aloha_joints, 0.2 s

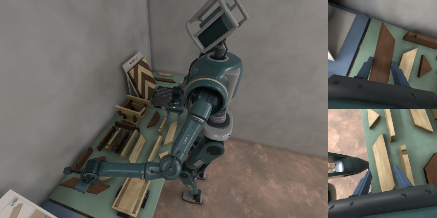R joints 29 23 -74 127 -141 80 -5, 230 54 78, -1 48 -88, 100 1 0, 56. L joints 19 51 0 68 -126 63 -13, 524 580 82, 52 4 -85, 9 -100 1, 47. Torso joints 455. Base. Camera 41 801 837, 24 -73 -64, -95 -31 -2
[0.329, 0.883, 0.004, 1.182, -2.193, 1.105, -0.232, 0.43, 0.509, 0.403, -1.288, 2.215, -2.457, 1.405, -0.084, 0.51, 0.455, 0.000, 0.000, 0.000]

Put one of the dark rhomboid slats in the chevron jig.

[0.328, 0.883, 0.004, 1.183, -2.193, 1.106, -0.231, 0.35, 0.503, 0.373, -1.307, 2.156, -2.473, 1.374, -0.105, 0.51, 0.455, 0.000, 0.000, 0.000]
